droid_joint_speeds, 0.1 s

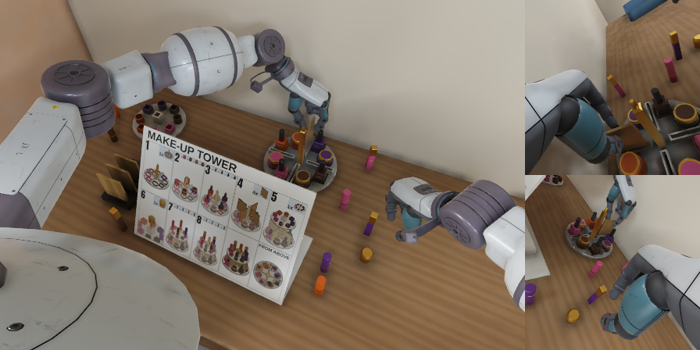R joints 127 69 -117 122 71 -41 27, 636 -245 168, -1 1 -100, 82 57 0, 14, tips 22 34 153, 23 82 155, 9 54 93. L joints 106 25 -95 58 126 -54 -62, 890 39 114, 0 -10 -100, -19 98 -9, 7, tips 21 -37 153, 24 -77 154, 9 -53 84. Torso joints 471. Base. Camera 134 -163 923, 54 25 -80, 40 -91 -1

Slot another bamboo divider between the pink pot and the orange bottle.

[0.00, 0.00, 0.00, 0.01, -0.01, -0.01, 0.02, 0.89, 0.000, 0.000, 0.000, 0.000, 0.000, 0.000, 0.000, 0.000, 0.000, 0.16, 0.20, -0.11, 0.32, -0.02, 0.14, 0.29, 0.95, -0.001, -0.009, 0.000, 0.000, 0.000, 0.000, 0.000, -0.003, 0.070, 0.000, 0.000, 0.000, 0.00]
